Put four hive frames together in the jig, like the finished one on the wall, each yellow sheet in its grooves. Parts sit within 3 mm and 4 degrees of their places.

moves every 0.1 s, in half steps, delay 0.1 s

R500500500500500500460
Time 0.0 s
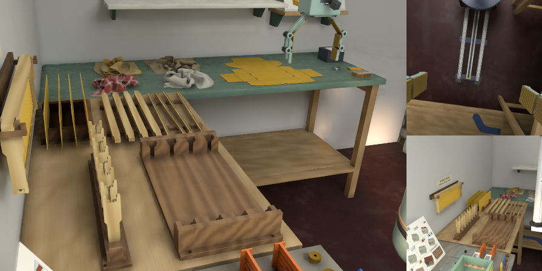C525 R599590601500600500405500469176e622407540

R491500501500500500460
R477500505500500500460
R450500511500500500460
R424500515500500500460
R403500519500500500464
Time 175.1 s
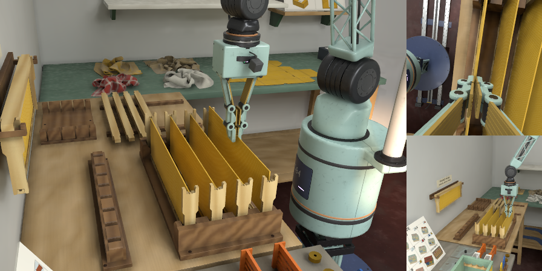C525 R525614495500600499405500470001e582431532

R502522501
R500512500
R500506500
R500506500
hold
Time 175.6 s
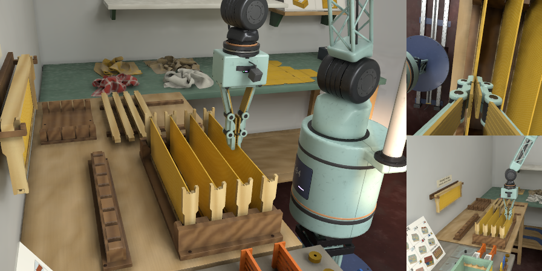C525 R525619495500600499405500470001e577433528

R500504500
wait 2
R500504500500500500512
R500502500
hold
R500498500
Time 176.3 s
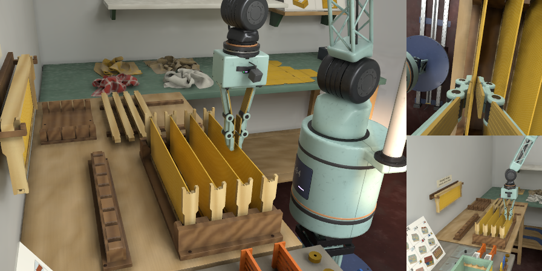C525 R525619495500600499405500470015e577433528

R500486500
R500470500
R499452502
R496440507
R483442526
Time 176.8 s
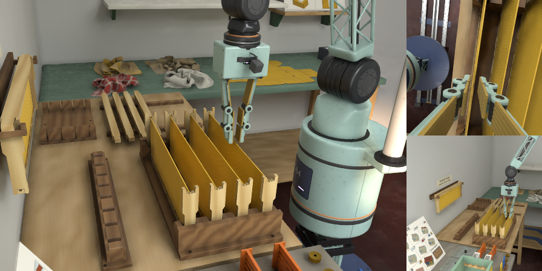C525 R525611495499600499405499470018e582431532

R468454548
R453472573
R445484587503500499516
R438496596
R437502598
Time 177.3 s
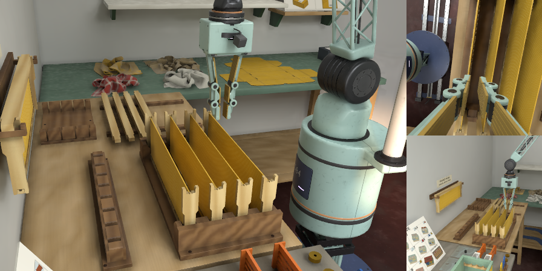C525 R515602511501600497405500469018e588429541

R437506598
R438508596
R440512596
R440514596
R438516596
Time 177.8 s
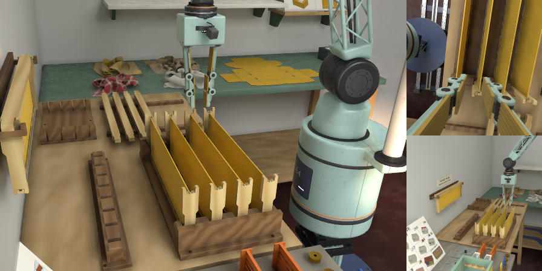C525 R499604536501600497405500469034e578431548

R438516596
R437516598
R440518596
R440522596
R440522596
